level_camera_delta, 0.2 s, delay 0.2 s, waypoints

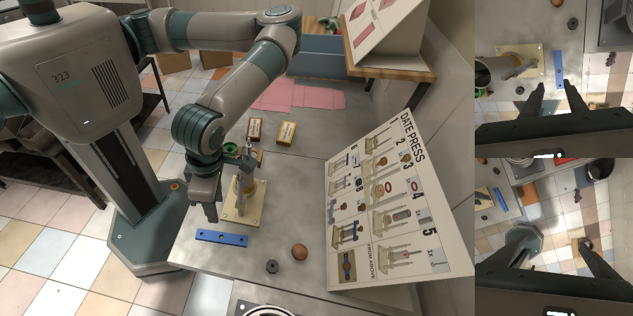R -357 231 37, 0 100 0, -61 0 -80, 128. L -71 512 291, 0 100 1, -13 1 -99, 48. Base. Camera 1473, -2 75 66, 100 3 0

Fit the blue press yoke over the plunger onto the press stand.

R500500500 L503563483499502499500 B500500500
